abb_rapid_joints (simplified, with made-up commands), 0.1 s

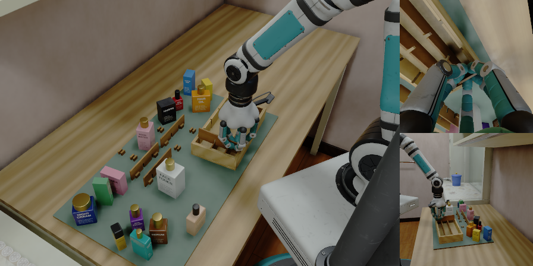R joints -24 7 136 -2 37 -104, 385 139 840, 0 -2 -100, -64 77 -2, 12, tips 0 -9 145, 11 -1 147, 8 15 147, -8 14 147, -11 -2 147. Torso joints 581. Base. Camera -215 538 1545, 66 -31 -69, -42 -91 1
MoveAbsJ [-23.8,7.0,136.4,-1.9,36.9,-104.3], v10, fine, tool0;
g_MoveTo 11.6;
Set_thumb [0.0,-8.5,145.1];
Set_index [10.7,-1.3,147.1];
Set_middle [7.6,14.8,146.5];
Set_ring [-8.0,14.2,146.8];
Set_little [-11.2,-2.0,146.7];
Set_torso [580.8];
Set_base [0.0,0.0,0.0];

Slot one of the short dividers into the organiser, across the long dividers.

MoveAbsJ [-24.1,8.7,134.6,-2.5,39.0,-103.5], v80, fine, tool0;
g_MoveTo 0.0;
Set_thumb [0.0,-6.3,143.9];
Set_index [7.5,3.1,144.4];
Set_middle [6.4,8.8,143.9];
Set_ring [-6.5,8.5,144.3];
Set_little [-8.0,1.6,144.6];
Set_base [-0.2,0.1,0.0];
